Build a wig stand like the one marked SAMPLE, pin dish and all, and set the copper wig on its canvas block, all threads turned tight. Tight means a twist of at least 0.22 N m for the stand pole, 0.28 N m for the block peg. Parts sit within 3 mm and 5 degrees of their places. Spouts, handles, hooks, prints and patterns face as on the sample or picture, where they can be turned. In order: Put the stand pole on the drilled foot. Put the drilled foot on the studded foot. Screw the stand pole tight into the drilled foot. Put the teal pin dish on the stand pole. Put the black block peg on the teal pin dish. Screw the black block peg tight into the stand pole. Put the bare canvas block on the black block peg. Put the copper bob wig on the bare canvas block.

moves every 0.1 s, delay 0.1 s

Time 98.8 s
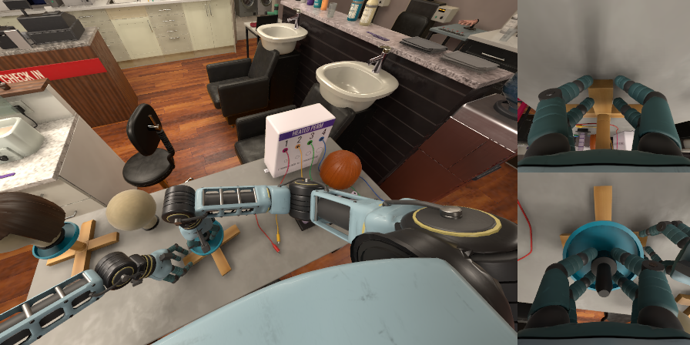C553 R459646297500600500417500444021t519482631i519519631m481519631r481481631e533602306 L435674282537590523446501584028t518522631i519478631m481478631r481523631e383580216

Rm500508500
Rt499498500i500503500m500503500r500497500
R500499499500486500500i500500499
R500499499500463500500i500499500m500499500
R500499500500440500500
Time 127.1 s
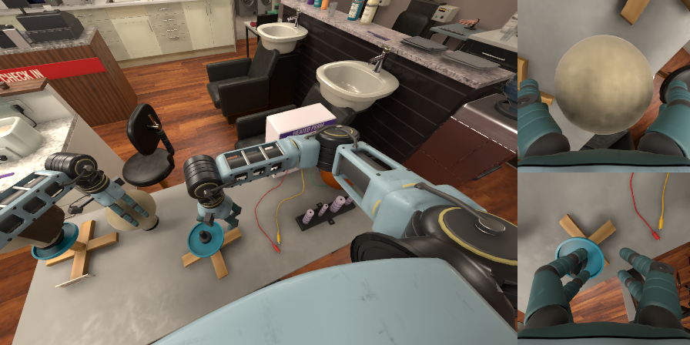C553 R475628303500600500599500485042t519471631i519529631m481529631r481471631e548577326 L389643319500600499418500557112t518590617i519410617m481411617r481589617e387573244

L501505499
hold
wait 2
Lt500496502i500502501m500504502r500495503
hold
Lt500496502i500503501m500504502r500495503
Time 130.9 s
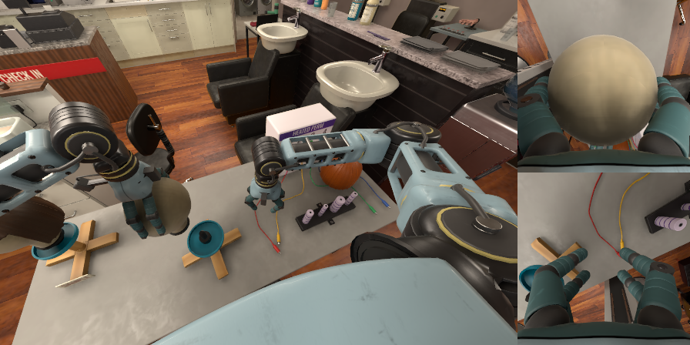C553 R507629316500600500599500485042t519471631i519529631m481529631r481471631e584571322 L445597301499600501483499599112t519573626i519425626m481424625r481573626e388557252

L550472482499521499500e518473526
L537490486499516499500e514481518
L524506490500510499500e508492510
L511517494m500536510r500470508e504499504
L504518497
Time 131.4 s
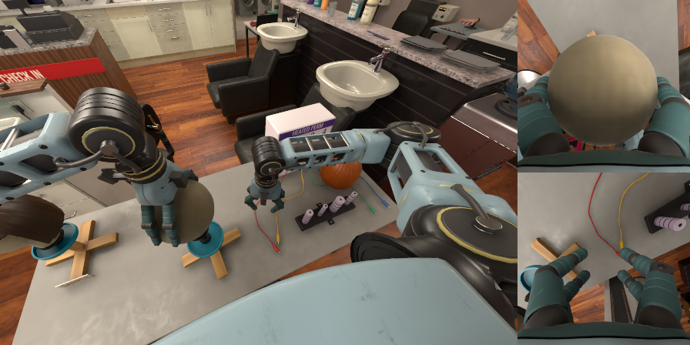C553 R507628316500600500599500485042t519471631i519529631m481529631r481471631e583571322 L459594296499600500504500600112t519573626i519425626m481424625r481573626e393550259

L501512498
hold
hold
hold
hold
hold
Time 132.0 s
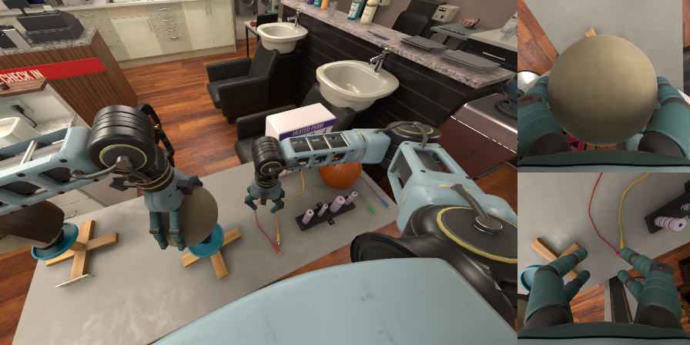C553 R507628316500600500599500485042t519471631i519529631m481529631r481471631e584571322 L459597296500600500504500600112t519573626i519425626m481424625r481573626e393551259

hold
R499499498 L499498498
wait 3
Lt499479507i501530508m501536510r501471508
hold
hold
L499501499
L498504499500500499500
L498508499
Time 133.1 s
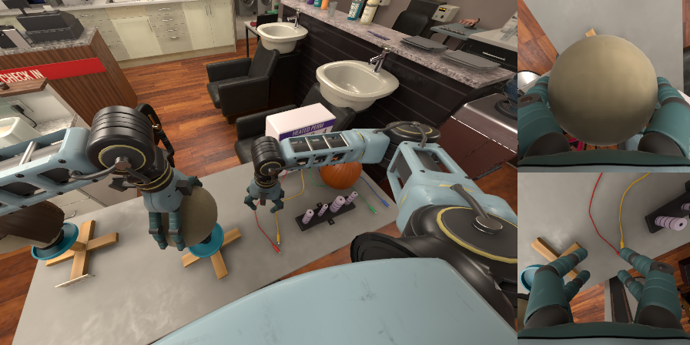C553 R507628316500600500599500485042t519471631i519529631m481529631r481471631e583571322 L459598296500600500504500600112t519573626i519426626m481424625r481573626e392551259

L499510499
L500511499
L500512498
L501512498
L500511498500500500500
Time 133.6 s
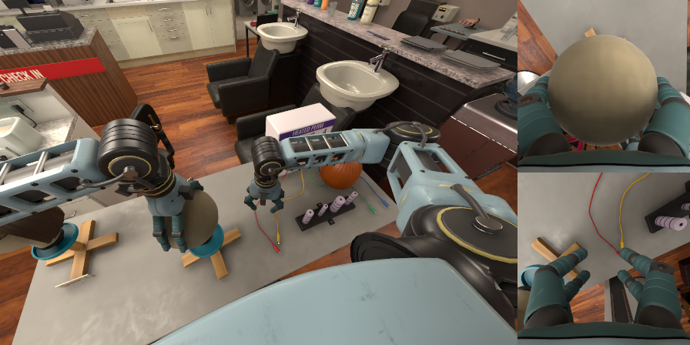C553 R507628316500600500599500485042t519471631i519529631m481529631r481471631e583571322 L458603296500600500504500600112t519573626i519426626m481425625r481573626e392554258

L500511499i501529508m501537510r501471508
L500511499
L500511499
L501509498
L501505498
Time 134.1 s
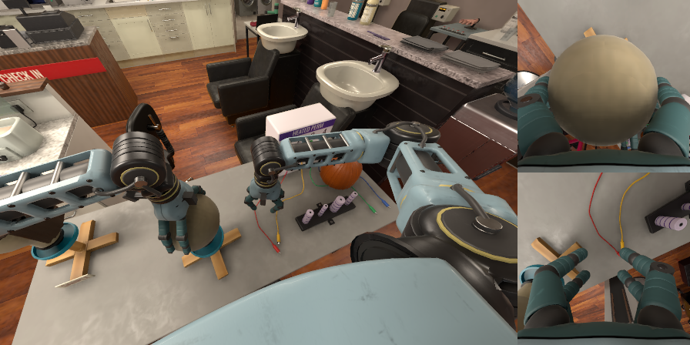C553 R507628316500600500599500485042t519471631i519529631m481529631r481471631e583571322 L458609296501600500504500600112t519573626i519426626m481425625r481573626e392557258

hold
L500499499
L500499499
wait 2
L500501499t499489504i501514505m501518507r501486505
Lt500499500i500499500m500499500r500499500
L500500499500499500500t500502499i500498499m500498499r500502499
R501500500 L500499499t500504497i500496497m500496497r500504497
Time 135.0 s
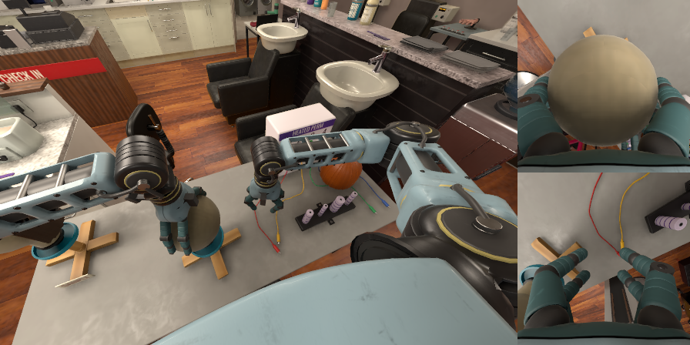C553 R507628316500600500599500485042t519471631i519529631m481529631r481471631e583571322 L458610296501600500504500600112t519574626i519424625m481422624r481574625e392557258

R505500503500501500500 L500494499500500500500t500512493i500489493m500490493r500512493
R511501507500503500500 L500487499t500521486i500481487m500482486r500521486
R523501514500505500500 L500474498t500516489i500485490m500485489r500517489
R534502521501507500500 L501463498m500491494r500510493
R545503528501509500500 L501454499t500501499
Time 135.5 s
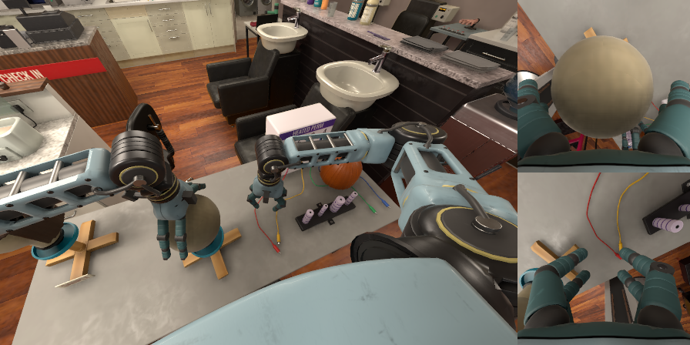C553 R512629319500600500598500481042t519471631i519529631m481529631r481471631e590570319 L458604296501600500504500600112t519594613i519407614m481409616r481593614e392554258

R551504533501511500500 L501453499
R555504536500512500500 L500461499t500503498
R556504537500512500500 L500473499
R556504537500512499500 L500486499
R555503537500512499500
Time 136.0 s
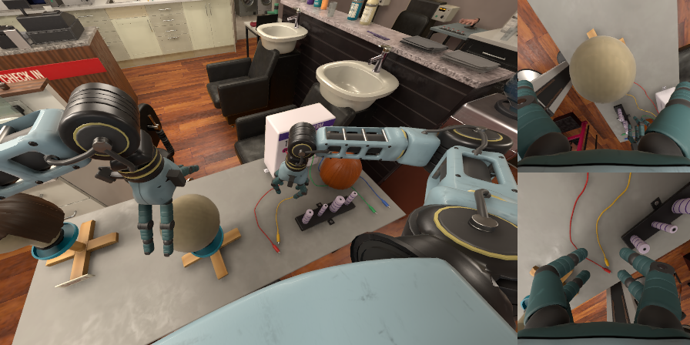C553 R533631334499600500594501466042t519471631i519529631m481529631r481471631e605563307 L458589296500600500504500600112t519595613i519407614m481405613r481594613e392548259

R555503537501513499500 L499498498
R555503536501513499500
R555504536501512499500
R555504536500512500500
R555504537501512500500
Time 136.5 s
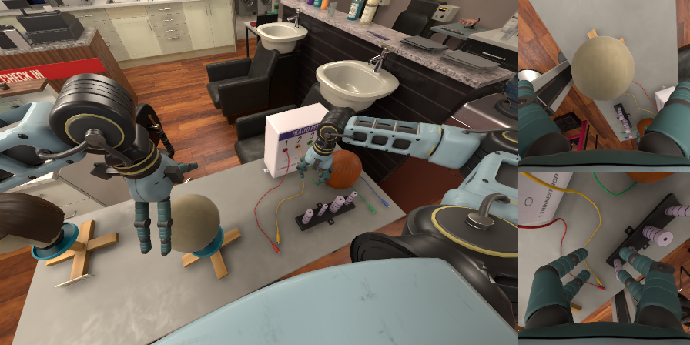C553 R556632350500600500586500450042t519471631i519529631m481529631r481471631e612559300 L458588296501600500504500600112t519595613i519407614m481405613r481594613e392548259

R556504537501512499500
R555504537501512499500
R555503536501512499500
R554503536501512499500
R554503536501512499500
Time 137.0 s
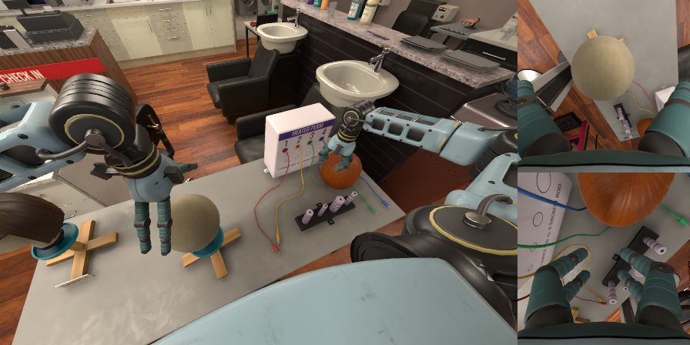C553 R579634366499600500576500435042t519471631i519529631m481529631r481471631e612559300 L458588296500600500504500600112t519595613i519407614m481405613r481594613e392548259

R551504534500511499500e488505515
R545503530500510499500
R534502522501508499500
R522500515501506499500
R511500507
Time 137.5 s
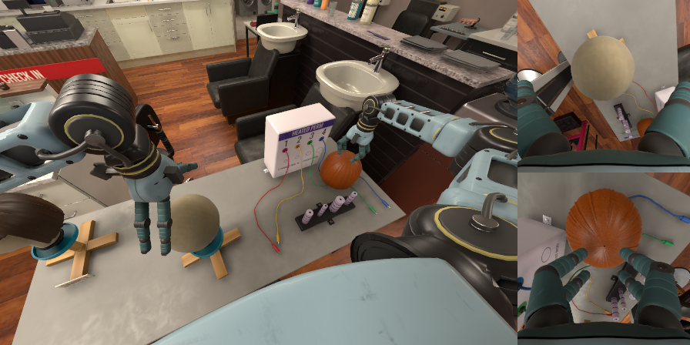C553 R599636379499600500566500425042t519471631i519529631m481529631r481471631e607562305 L458588296500600500504500600112t519595613i519407614m481405613r481594613e392548258

hold
hold
R499499499
hold
hold
hold
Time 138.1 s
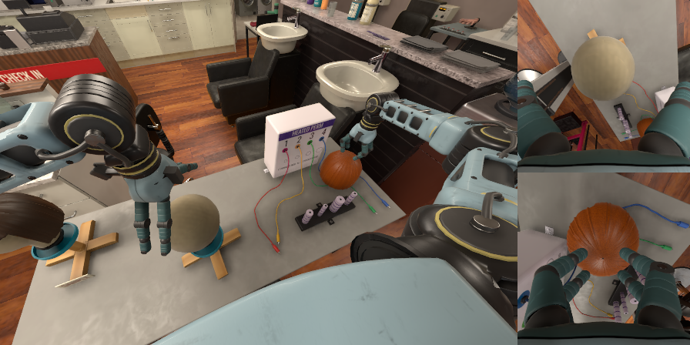C553 R601636380500600500565500424042t519471631i519529631m481529631r481471631e607562306 L458588296500600500504500600112t519595613i519407614m481405613r481594613e392548259

hold
R499498499 L499500499
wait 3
Rm500501500
Rt500490502i500510502m500511502r500490502
Rt500467500i500533500m500533500r500467500
Rt500448491i500553490m500553490r500450492
Rt500446481i500554482m500554482r500445482
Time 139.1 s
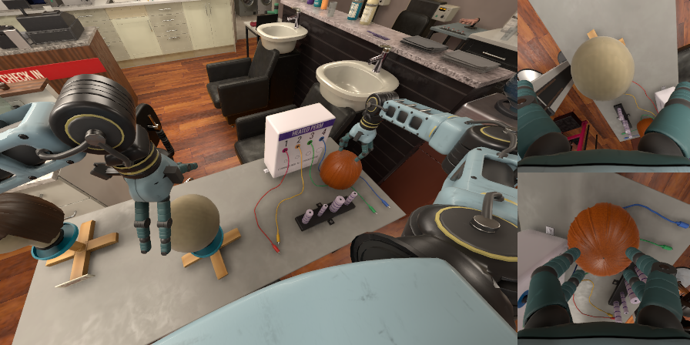C553 R601636381500600500565500424096t519442632i519554633m481554633r481446633e607562306 L458588296500600500504500600112t519595613i519407614m481405613r481594613e392548259

Rt500464481i500540480m500540480r500459480
Rt500482487
hold
Rt500498498
R499499498500499500500
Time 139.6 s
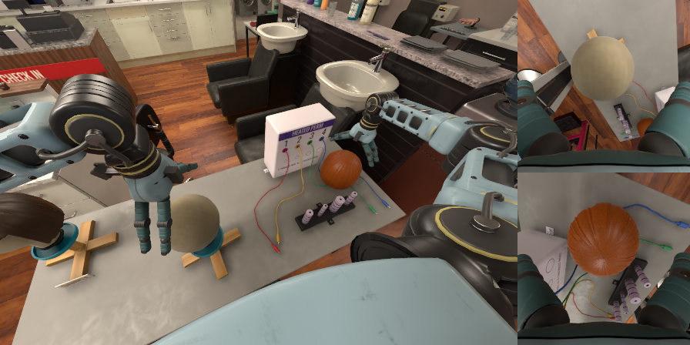C553 R601636381500600500565500424112t519405613i519594614m481592615r481406613e607562306 L458588296500600500504500600112t519595613i519407614m481405613r481594613e392548259

R500499498500494500500
R502499497500489500500
R503499497500483500500
R504499496500479500500
R504499496500476500500
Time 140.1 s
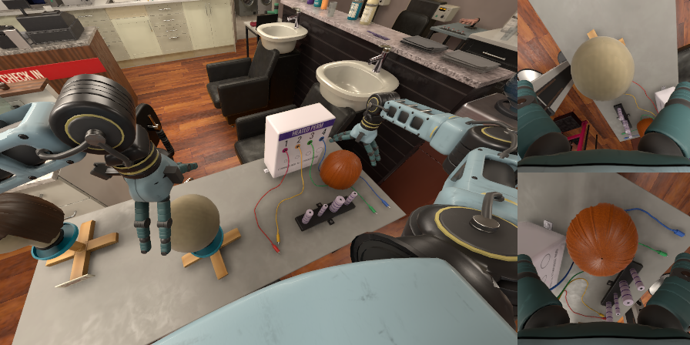C553 R601636380500600500576500435112t519406613i519594613m481592614r481406613e607562306 L458588296500600500504500600112t519595613i519407614m481405613r481594613e392548259

R503499497500475500500
R502500497500475500500
R502501497500475500500
R502501497500476500500
R502502497501476500500
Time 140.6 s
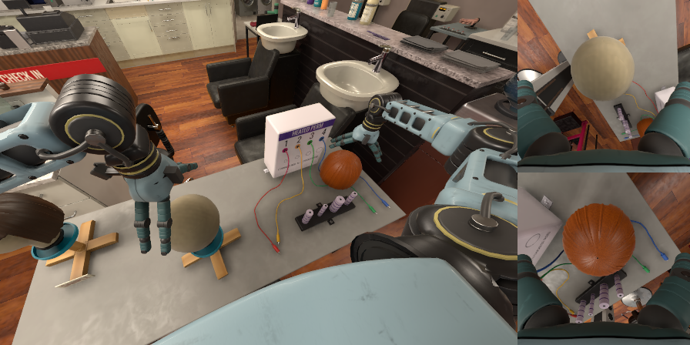C553 R603637379500600500594500467112t519406613i519594613m481592614r481406613e607562305 L458588296500600500504500600112t519595613i519407614m481405613r481594613e392548259

R501503498501476500500
R499505498500475500500
R497506499500475500500
R496507500500475500500
R495508500500476500500
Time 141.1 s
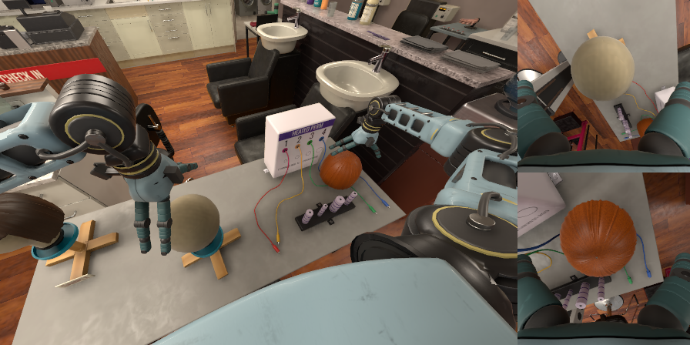C553 R603639379500600500600500502112t519406613i519594613m481592614r481406613e607563305 L458588296500600500504500600112t519595613i519407614m481405613r481594613e392548259

R495508500500476500500
R496509500500476500500
R496510500501476500500
R496515500501481500500
R496520499501486500500
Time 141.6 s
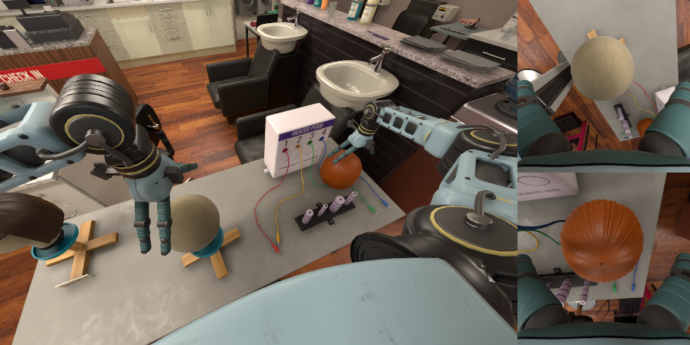C553 R601644380500600500593500536112t519406613i519594613m481592614r481406613e606565307 L458588296500600500504500600112t519595613i519407614m481405613r481594613e392548259

R497528499500492500500
R498532499
R499530499
R499522498
R499512498
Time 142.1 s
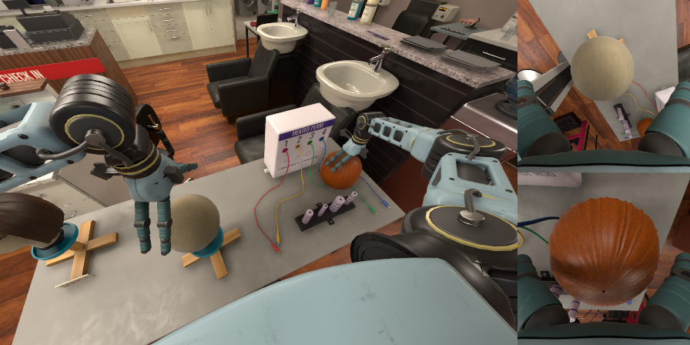C553 R600656380499600500590501543112t519406613i519594613m481592614r481406613e601570309 L458588296500600500504500600112t519595613i519407614m481405613r481594613e392548258

R500504498
hold
hold
hold
R499499499t500506504i500494504m500494504r500506504
hold
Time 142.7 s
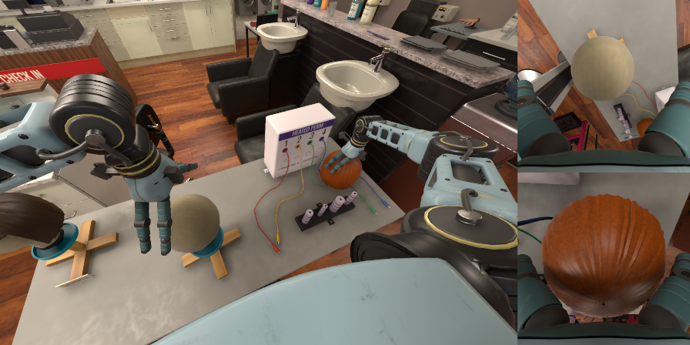C553 R601657380500600500591500542112t519407614i519593614m481592615r481407614e601570310 L458588296500600500504500600112t519595613i519407614m481405613r481594613e392548259

Rt500506504i500494504m500494504r500506504
Rt500506503i500494503m500494503r500506503
Rt500506503i500494503m500494503r500506503
Rt500505503i500494503m500495503r500506503
Rt500500501i500495504m500494504r500505504
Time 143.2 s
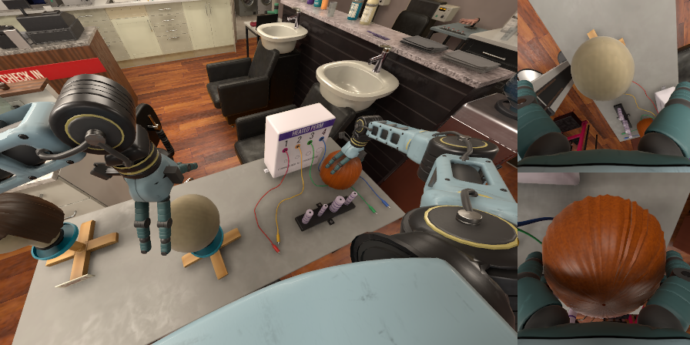C553 R600657380500600500591500542112t519418621i519582621m481582621r481418621e601570310 L458588296500600500504500600112t519595613i519407614m481405613r481594613e392548259

Ri500501500m500500501r500503502
Rt500506503i500493504m500493504r500507504
Rt500511506i500486507m500486507r500514507
Rt500514506i500479509m500479509r500520508
Rt500513506r500519508
R499498499i500480509
R500493498
R500487498
R500482498
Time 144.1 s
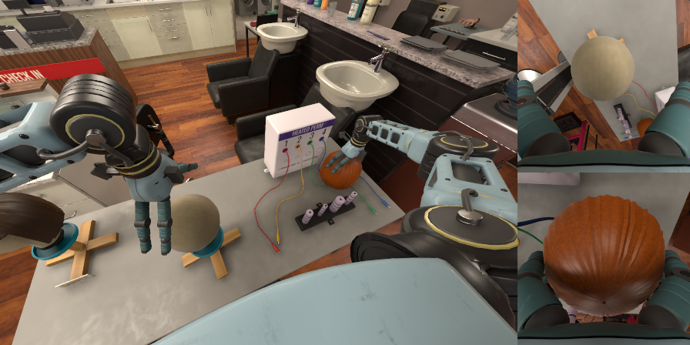C553 R600656380499600500591500542112t519420622i519580622m481580622r481421622e602569309 L458588296500600500504500600112t519595613i519407614m481405613r481594613e392548258

R499484498t499510505i500484507m500485507r500515507
hold
hold
hold
hold
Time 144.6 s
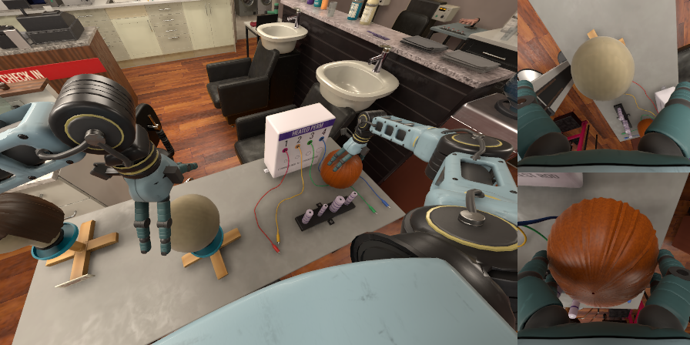C553 R600652380499600500591500542112t519423624i519576625m481576625r481424624e603568308 L458588296500600500504500600112t519595613i519407614m481405613r481594613e392548258

R499508499t500504502i500494503m500495503r500506503
R499516498t501500500i500499500m500499500r500499500
R499517498t500497499i500502499m500502499r500498499
Rt500494497i500505497m500505497r500494497
Rt499487492i500512492m500513492r500487492
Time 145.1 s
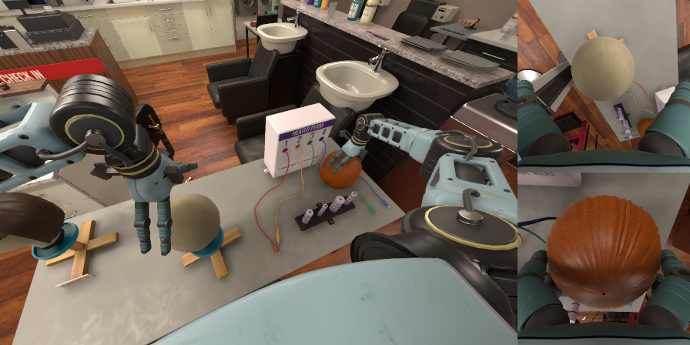C553 R600656380500600500591500542112t519420622i519580622m481579622r481421623e602570310 L458588296501600500504500600112t519595613i519407614m481405613r481594613e393548259

Rt499484488i500517488m500517488r500482487
Rm500516489
Rt500493495i500509493m500508494r500492494
Ri500502498m500502498r500497498
hold
